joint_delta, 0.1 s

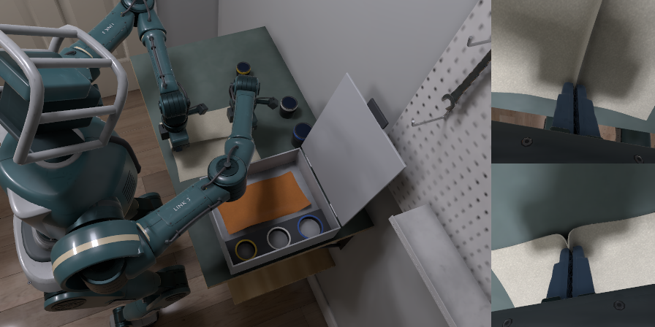R joints 86 -17 -99 47 -86 81 -115, 489 138 18, -1 0 -100, -2 -100 0, 2. L joints 92 45 -108 136 80 -78 91, 290 143 19, 0 0 -100, -3 -100 0, 2. Torso joints 315. Base. Camera 164 -510 1119, 24 42 -87, 93 -36 7

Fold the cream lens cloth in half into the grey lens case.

R533510519518514526506498 L535502538508564474495498 B500500500
